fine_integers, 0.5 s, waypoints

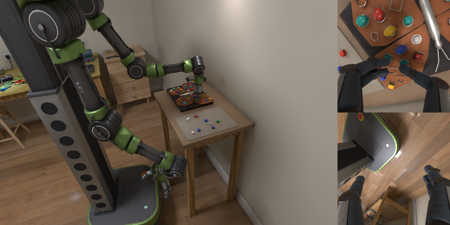R 258 -248 631, -29 8 -95, 73 -63 -28, 126, tips 0 -75 146, 12 74 147, -12 74 147. L 600 217 825, -6 -16 -99, 40 90 -17, 19, tips 0 19 131, 12 -17 131, -12 -17 131. Base. Camera 329 -868 1505, 5 81 -58, 99 -12 -9
25750,-24820,63083,-26425,-12413,3422,12610,0,-7484,14559,1152,7363,14674,-1151,7363,14674,59959,21722,82469,-6429,-30331,2579,1869,0,1899,13133,1151,-1686,13077,-1151,-1675,13108,0,0,0

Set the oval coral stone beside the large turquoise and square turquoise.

25711,-24782,63159,-26367,-12561,3317,12610,0,-7483,14560,1151,7362,14675,-1151,7362,14675,60281,23350,83339,-6436,-30289,2667,1839,0,1821,13007,1151,-1629,13089,-1151,-1599,13093,13,35,9
